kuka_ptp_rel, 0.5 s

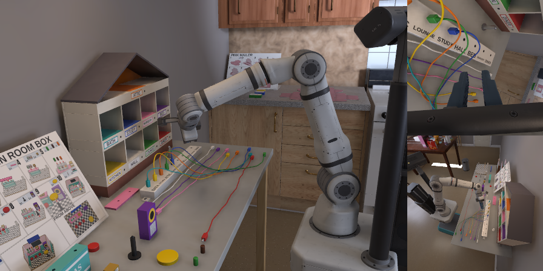R joints -25 13 101 -53 68 6, 588 63 158, 42 -62 -66, 46 -48 74, 19. Torso joints 318. Base. Camera -14 1152 562, 42 -86 -31, -90 -43 -3

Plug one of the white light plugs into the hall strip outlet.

PTP_REL {A1 10.12, A2 1.54, A3 -2.23, A4 1.02, A5 -0.49, A6 22.67}
